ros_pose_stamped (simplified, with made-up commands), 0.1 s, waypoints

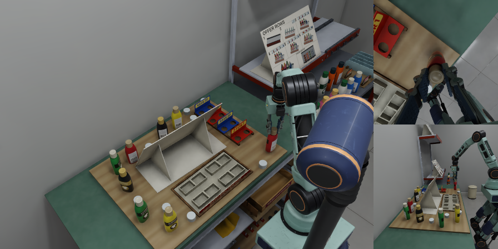R 379 -278 155, 0 0 -100, -62 -79 0, 29. Base. Camera -199 662 1239, 57 -43 -70, -65 -76 -6
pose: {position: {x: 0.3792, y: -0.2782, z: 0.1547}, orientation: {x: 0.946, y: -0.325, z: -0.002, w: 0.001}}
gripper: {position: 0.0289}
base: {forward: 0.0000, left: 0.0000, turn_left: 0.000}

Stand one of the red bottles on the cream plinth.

pose: {position: {x: 0.3847, y: -0.2576, z: 0.1690}, orientation: {x: 0.970, y: -0.245, z: -0.002, w: 0.002}}
gripper: {position: 0.0000}
base: {forward: 0.0002, left: 0.0005, turn_left: 0.000}
